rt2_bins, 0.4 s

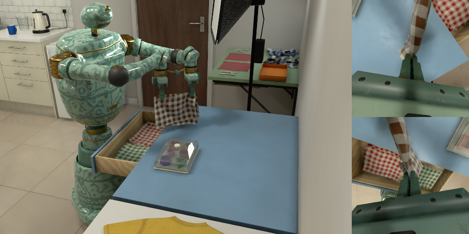R 425 75 973, 2 -3 -100, 70 -72 3, 3. L 540 188 974, 4 -1 -100, -69 73 -4, 3. Base. Camera 1334 -1306 1638, -46 78 -43, 86 51 -2

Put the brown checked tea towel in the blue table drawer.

0 125 109 129 125 125 158 255 110 122 129 125 124 159 255 128 128 128
